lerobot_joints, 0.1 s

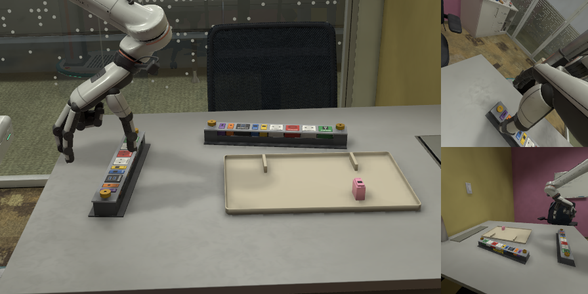R joints 20 27 91 -57 117 115, 476 -242 172, 0 0 -100, -99 -17 0, 118, tips 21 -3 177, 33 136 178, 9 136 178, -14 57 94, -31 55 85. Torso joints 451. Base. Camera 624 -1525 741, 9 91 -41, 99 -11 -2
{"j1.pos": 20.1, "j2.pos": 26.9, "j3.pos": 90.7, "j4.pos": -56.6, "j5.pos": 116.9, "j6.pos": 114.5, "grip.pos": 87, "thumb_x.pos": 21.4, "thumb_y.pos": -3.3, "thumb_z.pos": 176.5, "index_x.pos": 33.5, "index_y.pos": 136.4, "index_z.pos": 178.1, "middle_x.pos": 9.5, "middle_y.pos": 136.2, "middle_z.pos": 178.0, "ring_x.pos": -13.9, "ring_y.pos": 57.2, "ring_z.pos": 94.1, "little_x.pos": -30.6, "little_y.pos": 55.2, "little_z.pos": 84.6, "t1.pos": 451.0, "forward.pos": 0.0, "left.pos": 0.0, "turn_left.pos": 0.0}

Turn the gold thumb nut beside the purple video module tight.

{"j1.pos": 19.3, "j2.pos": 25.0, "j3.pos": 90.8, "j4.pos": -59.5, "j5.pos": 118.6, "j6.pos": 110.6, "grip.pos": 100, "thumb_x.pos": 21.4, "thumb_y.pos": -15.7, "thumb_z.pos": 175.2, "index_x.pos": 33.4, "index_y.pos": 148.6, "index_z.pos": 177.1, "middle_x.pos": 8.9, "middle_y.pos": 149.1, "middle_z.pos": 178.0, "ring_x.pos": -14.0, "ring_y.pos": 56.6, "ring_z.pos": 93.8, "little_x.pos": -30.4, "little_y.pos": 55.7, "little_z.pos": 84.4, "t1.pos": 451.0, "forward.pos": 0.1, "left.pos": 0.0, "turn_left.pos": 0.0}
